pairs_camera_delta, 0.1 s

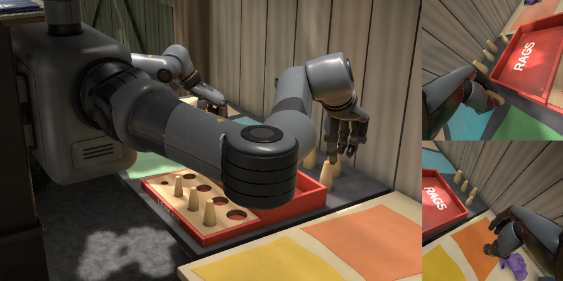R 264 25 1159, 0 92 40, 63 -31 71, 34, tips 17 21 124, 26 72 125, 6 72 125, -13 40 67. L 3 -38 1619, 0 91 41, -100 -1 2, 7, tips 16 -33 124, 25 -60 125, 6 -54 124, -14 -43 56. Base. Camera 722, 0 -92 -40

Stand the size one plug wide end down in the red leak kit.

R: position x=+0 y=+0 z=+0 thumb thumb_x=-1 thumb_y=-1 thumb_z=+0 index index_x=+0 index_y=+0 index_z=+0 ring ring_x=+0 ring_y=+0 ring_z=+0 | L: position x=-12 y=+5 z=-14 rotation rx=-0.7 ry=+7.8 rz=+3.4 grip=-7 thumb thumb_x=+2 thumb_y=-11 thumb_z=-3 index index_x=-1 index_y=+9 index_z=-3 middle middle_x=+0 middle_y=+1 middle_z=+0 ring ring_x=+0 ring_y=+0 ring_z=+0
